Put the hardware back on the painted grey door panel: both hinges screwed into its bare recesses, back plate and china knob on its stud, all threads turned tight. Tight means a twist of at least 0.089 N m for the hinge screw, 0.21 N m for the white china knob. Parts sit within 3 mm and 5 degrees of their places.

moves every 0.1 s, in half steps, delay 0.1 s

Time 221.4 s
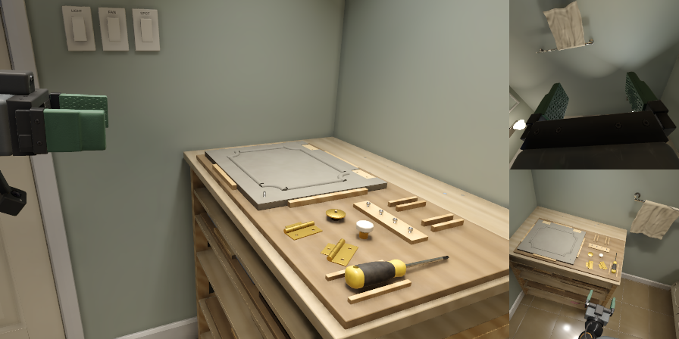C519 R460519350594507533467500595094e439481261

hold
R503500499
R508504498501504503500
R520512494504508509500
R532518489505512515500
R543524484506518520500
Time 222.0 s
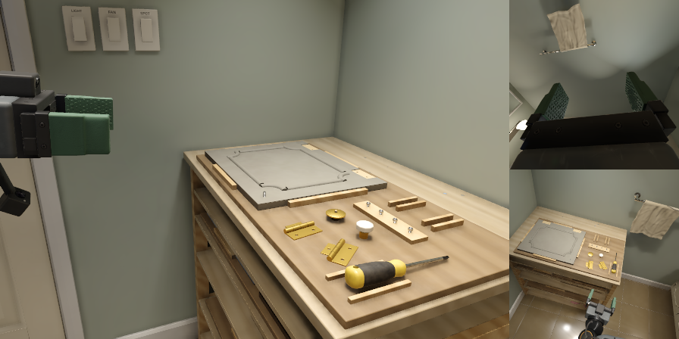C519 R465522348595512527473496596094e439481261

R553532479510524525500
R562538472514528530500
R567542464520532533500
R568546457523540535500
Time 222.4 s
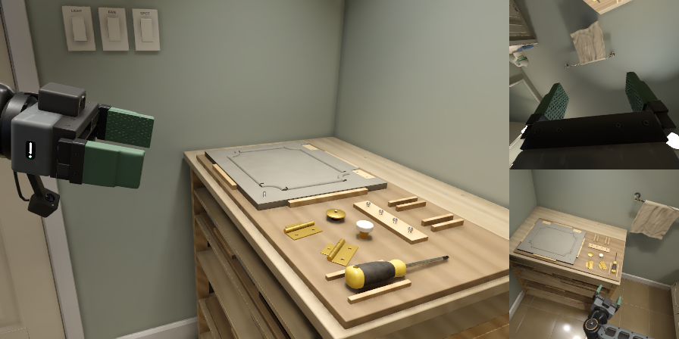C519 R476529344595528513491484598094e439481260

R570550451528546538500
R567552448535550538500
R563552443542556538500
R559550442545560537500
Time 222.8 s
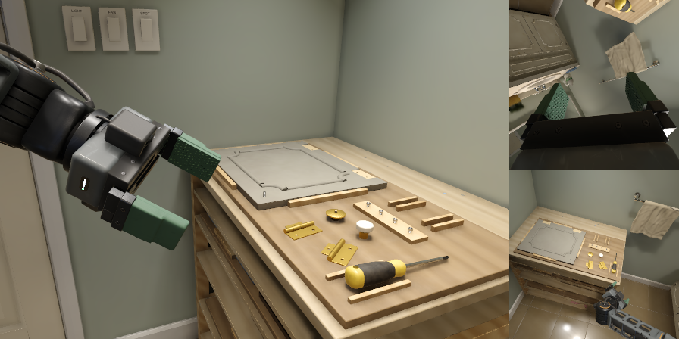C519 R491540333584554491532465588094e438481260

R555544445549564535500
R552540445552568530500
R549534448554572526500
R548526452557572521500
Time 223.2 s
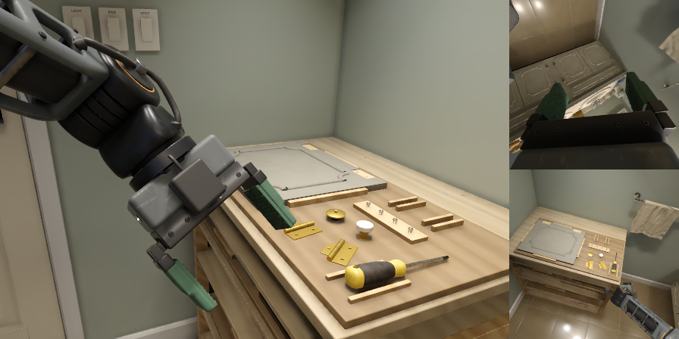C519 R503550321559578481577452543094e437481260

R550520453558574517500
R551512456555574513500
R552504457554574507500
R552498457552570504500
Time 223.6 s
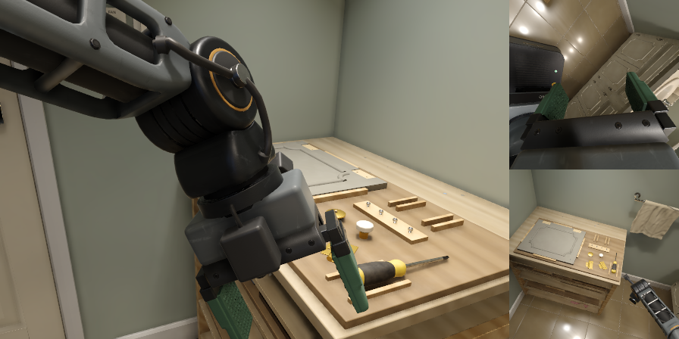C519 R514553310540591491587459473094e436481260

R551494456548566502500
R549490455545562499500
R546488456539556498500
R541488460534550498500
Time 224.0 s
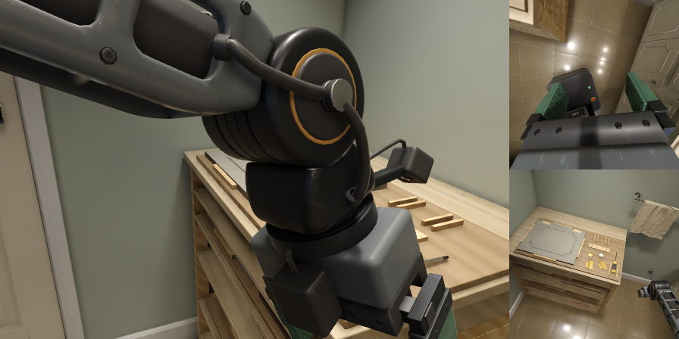C519 R525552301538592506561479424094e435481260

R537488462528544496500
R530488467524536496500
R523490474518526497500
R516494482511518497500
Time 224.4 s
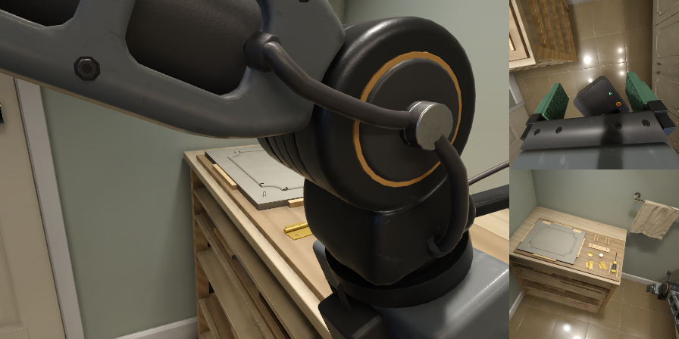C519 R533549293543589513534497406094e435481261

R509496489506510499500
R502498497
hold
hold
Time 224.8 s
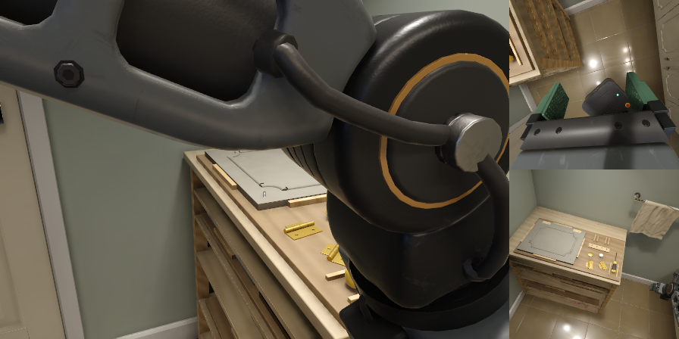C519 R534548291545588514529500404094e435481261

B500500501
B499500507
B498500518
B497500530
R499500502 B496500541
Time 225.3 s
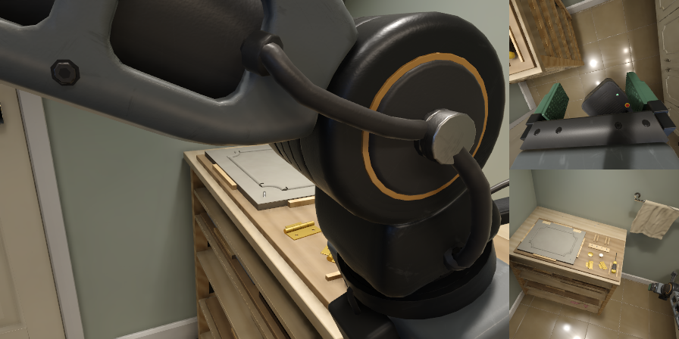C519 R532548295544588516533500406094e434481261

B495500549
B494500557
B493500564
R499500502 B492499571
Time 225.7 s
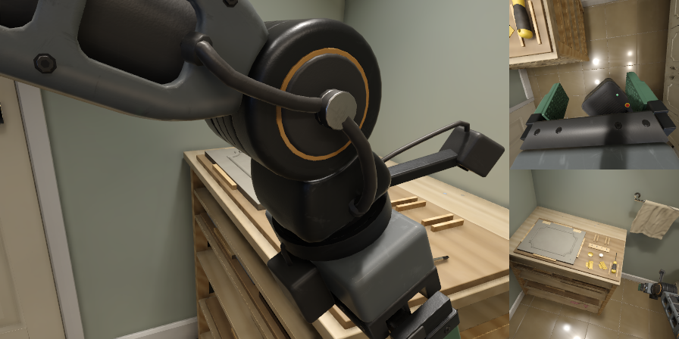C519 R521548310541588523549500413094e430481259

B492499576
B492499577
B492499577
B491499577
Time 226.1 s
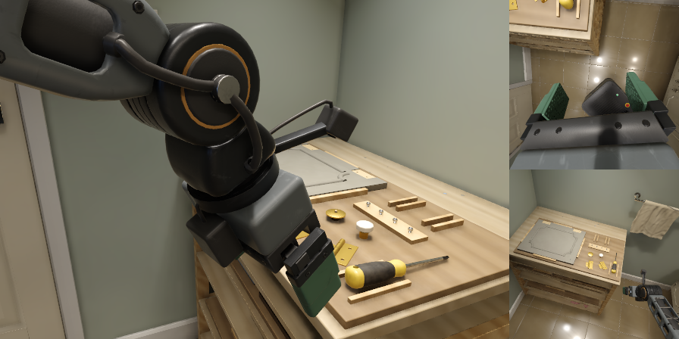C519 R503548327534588532568500426094e426481256

B492499576
B492499573
B493499567
B493500560
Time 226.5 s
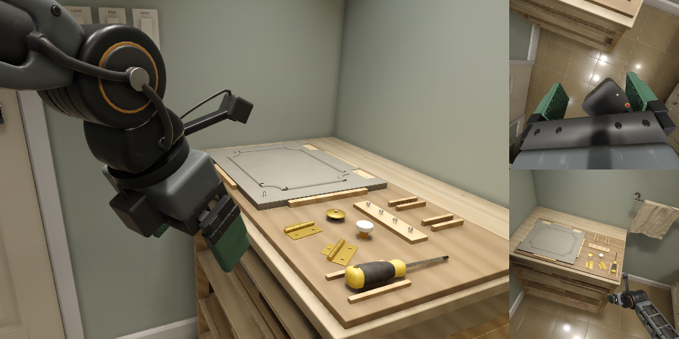C519 R482548338526588539582500443094e423481252

B494500552
B495500544
R503500499 B497500535
B498500525
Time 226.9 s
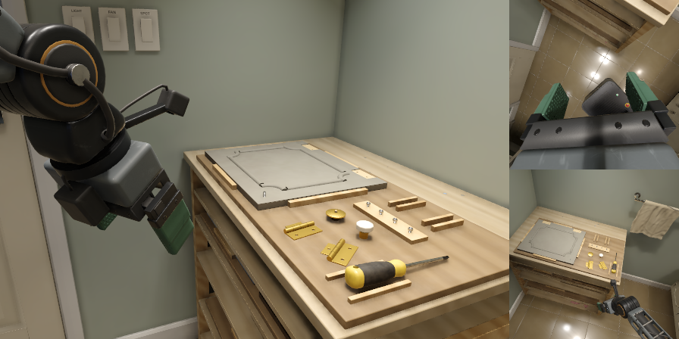C519 R468548343521588542589500455094e422481249

B499500513
B501500506
B508500506
B518500515
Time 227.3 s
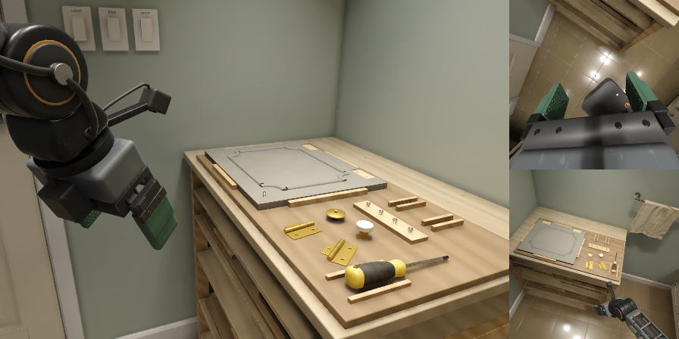C519 R465548345519588543591500458094e421481250

B529500525
B539501534
B547502541
B553502546
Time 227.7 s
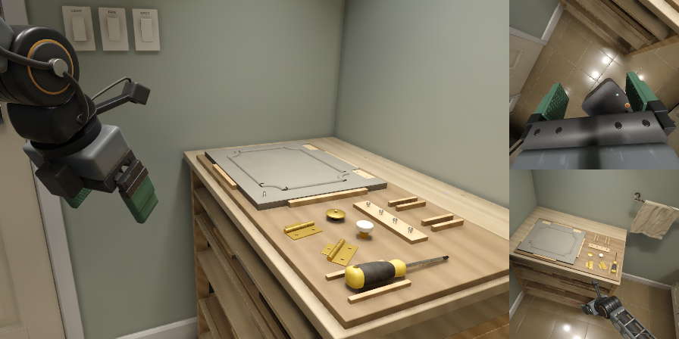C519 R451548364515588544594500467094e417481266

B559503549
B564503553
B565503554
B567503555
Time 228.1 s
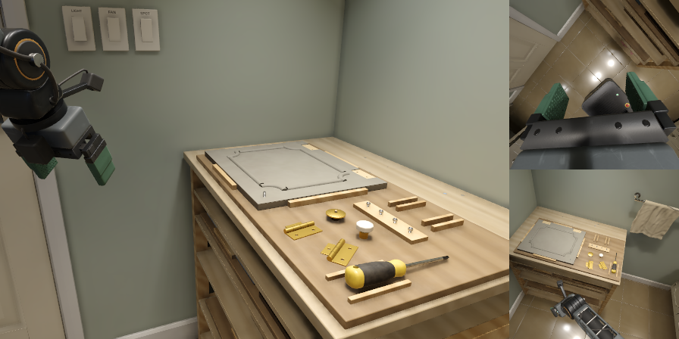C519 R424548393508588546598500482094e406481291

R497500501 B566504556
B565504554
B561503550
B555502543
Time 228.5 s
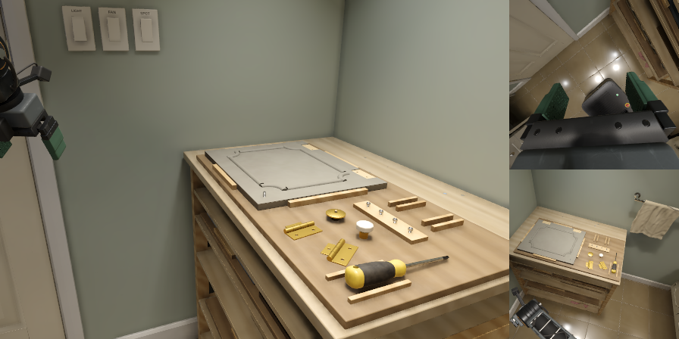C519 R391549418500589547600500499094e390481314

B549502540
B541502535
B532501526
R503500499 B522501517
